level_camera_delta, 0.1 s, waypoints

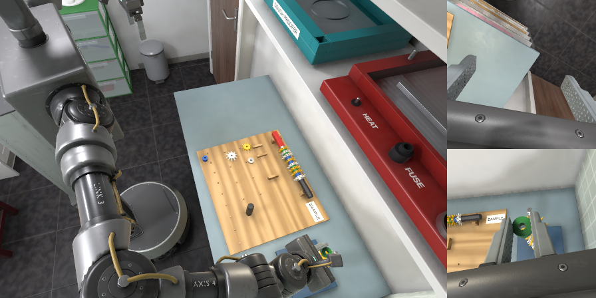R 276 682 128, 73 59 34, 42 0 -91, 23. L -321 524 887, 0 100 0, -54 0 84, 110. Base. Camera 1017, 1 83 55, 100 -1 0

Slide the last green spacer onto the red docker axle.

R506504491500500500477 L500501500 B500500499
